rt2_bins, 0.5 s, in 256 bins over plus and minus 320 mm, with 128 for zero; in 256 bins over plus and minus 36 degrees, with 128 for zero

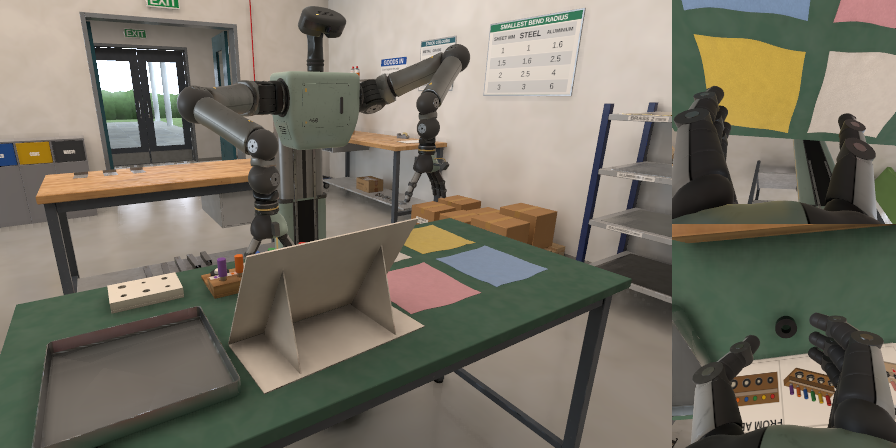R 560 -408 111, 1 3 -100, 0 100 3, 58, tips 0 -38 145, 23 37 147, 0 37 147, -23 37 147. L 427 228 195, 0 0 -100, 0 -100 0, 126, tips 0 76 145, 23 -74 147, 0 -74 147, -23 -74 147. Base. Camera 1500 -772 537, -82 49 -30, 51 86 0

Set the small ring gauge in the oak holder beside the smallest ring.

0 140 130 114 128 129 128 141 128 128 128 128 128 128 128 128 128 128 128 128 128 128 128 128 128 128 0 128 128 128 128 128 128 128 128 128 128 128 128 128 128 128
